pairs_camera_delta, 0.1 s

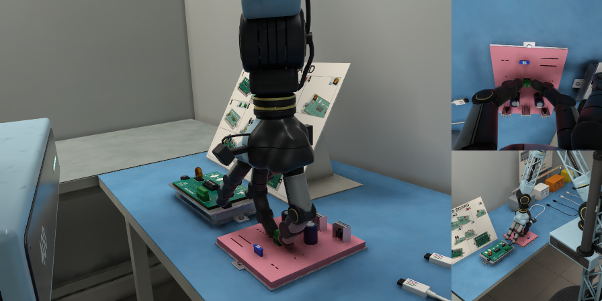R 81 119 592, 7 96 27, -49 -20 85, 14, tips 0 -19 176, 30 124 157, 0 18 178, -30 123 159. Camera 1098, -7 -96 -27

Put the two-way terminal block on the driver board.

position x=+0 y=+0 z=+0 rotation rx=-0.1 ry=-0.1 rz=+0.2 grip=-14 thumb thumb_x=+0 thumb_y=+4 thumb_z=+0 index index_x=+0 index_y=+0 index_z=+1 middle middle_x=+0 middle_y=-3 middle_z=+0 ring ring_x=+0 ring_y=+1 ring_z=-1
